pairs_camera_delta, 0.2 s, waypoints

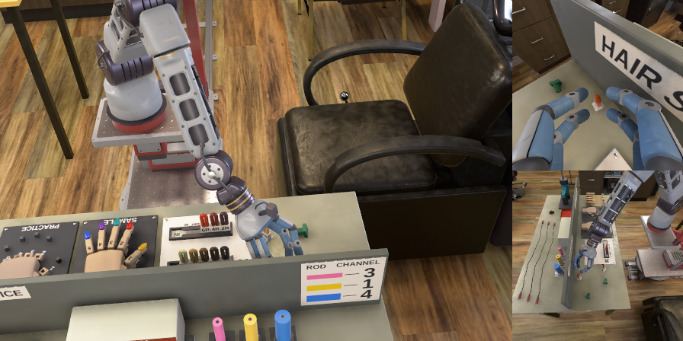R 66 192 1216, 61 77 17, -58 59 -56, 25, tips 18 -21 147, 18 21 147, -18 21 147, -18 -21 146. Camera 1077, -5 -72 -69

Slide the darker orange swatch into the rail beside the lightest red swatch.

position x=+5 y=+17 z=+12 grip=+1 thumb thumb_x=+0 thumb_y=+0 thumb_z=+0 index index_x=+0 index_y=+0 index_z=+0 middle middle_x=+0 middle_y=+0 middle_z=+0 ring ring_x=+0 ring_y=+0 ring_z=+0
